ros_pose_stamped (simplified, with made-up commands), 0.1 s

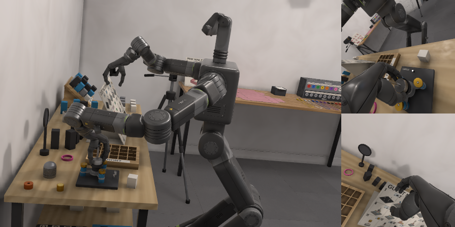R 483 -34 312, 0 0 -100, 100 3 0, 45, tips 15 17 124, 24 77 125, 7 77 126, -10 40 66, -21 40 59. L 413 376 88, 0 -1 -100, 55 84 -1, 38, tips 15 -18 125, 24 -70 125, 6 -71 126, -10 -43 56, -22 -42 51. Base. Camera 41 1668 690, 8 -96 -27, -98 -12 14
right_pose: {position: {x: 0.4834, y: -0.0339, z: 0.3124}, orientation: {x: 0.697, y: 0.717, z: 0.000, w: 0.001}}
right_gripper: {position: 0.0449}
right_thumb: {thumb_x: 0.0148, thumb_y: 0.0170, thumb_z: 0.1240}
right_index: {index_x: 0.0237, index_y: 0.0766, index_z: 0.1253}
right_middle: {middle_x: 0.0067, middle_y: 0.0772, middle_z: 0.1256}
right_ring: {ring_x: -0.0098, ring_y: 0.0402, ring_z: 0.0658}
right_little: {little_x: -0.0212, little_y: 0.0395, little_z: 0.0592}
left_pose: {position: {x: 0.4127, y: 0.3763, z: 0.0881}, orientation: {x: 0.285, y: 0.959, z: -0.006, w: 0.001}}
left_gripper: {position: 0.0378}
left_thumb: {thumb_x: 0.0154, thumb_y: -0.0177, thumb_z: 0.1248}
left_index: {index_x: 0.0237, index_y: -0.0701, index_z: 0.1253}
left_middle: {middle_x: 0.0061, middle_y: -0.0710, middle_z: 0.1255}
left_ring: {ring_x: -0.0098, ring_y: -0.0432, ring_z: 0.0560}
left_little: {little_x: -0.0220, little_y: -0.0419, little_z: 0.0508}
base: {forward: 0.0000, left: 0.0000, turn_left: 0.000}

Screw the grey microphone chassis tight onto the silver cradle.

right_pose: {position: {x: 0.4833, y: -0.0337, z: 0.3123}, orientation: {x: 0.697, y: 0.717, z: 0.000, w: 0.001}}
right_gripper: {position: 0.0446}
right_thumb: {thumb_x: 0.0142, thumb_y: 0.0169, thumb_z: 0.1245}
right_index: {index_x: 0.0237, index_y: 0.0768, index_z: 0.1253}
right_middle: {middle_x: 0.0072, middle_y: 0.0774, middle_z: 0.1256}
right_ring: {ring_x: -0.0099, ring_y: 0.0404, ring_z: 0.0653}
right_little: {little_x: -0.0209, little_y: 0.0395, little_z: 0.0593}
left_pose: {position: {x: 0.4118, y: 0.3777, z: 0.0878}, orientation: {x: 0.070, y: 0.998, z: -0.002, w: 0.002}}
left_gripper: {position: 0.0415}
left_thumb: {thumb_x: 0.0164, thumb_y: -0.0168, thumb_z: 0.1248}
left_index: {index_x: 0.0237, index_y: -0.0731, index_z: 0.1253}
left_middle: {middle_x: 0.0061, middle_y: -0.0750, middle_z: 0.1255}
left_ring: {ring_x: -0.0100, ring_y: -0.0426, ring_z: 0.0559}
left_little: {little_x: -0.0214, little_y: -0.0411, little_z: 0.0515}
